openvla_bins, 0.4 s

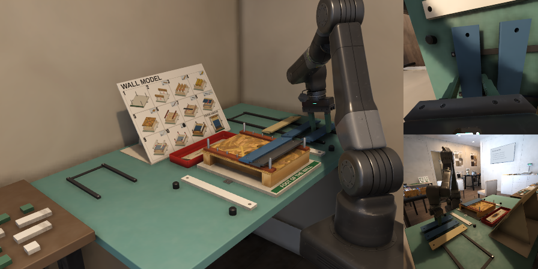R 456 -20 1423, 19 96 23, -69 -4 72, 51. Base. Camera 534, -5 -93 -36

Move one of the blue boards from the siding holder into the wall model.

90 112 89 128 128 128 92 128 128 128
